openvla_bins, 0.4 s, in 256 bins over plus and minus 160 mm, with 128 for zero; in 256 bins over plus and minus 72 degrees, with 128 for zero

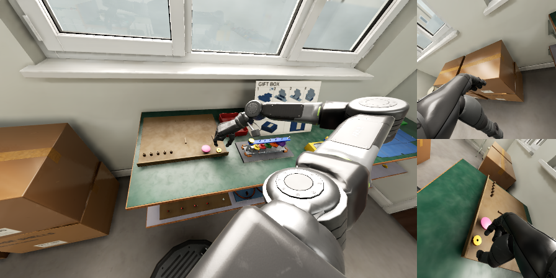R 66 27 672, -10 68 73, -99 -4 -10, 22, tips 15 21 125, 16 72 126, 6 43 74, -10 40 67, -21 39 60. L -476 167 203, -10 68 73, 71 56 -42, 96, tips 15 12 123, 21 -106 124, 4 -106 125, -13 -107 122, -28 -104 102. Base. Head -46 41. Camera 558, 10 -68 -73

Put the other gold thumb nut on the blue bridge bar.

120 134 135 130 117 116 59 128 128 128 128 128 128 128 128 128 128 128 128 128 128 128 128 128 128 128 128 128 255 128 128 128 128 128 128 128 128 128 128 128 128 128 128 128 128 128 128 128 128
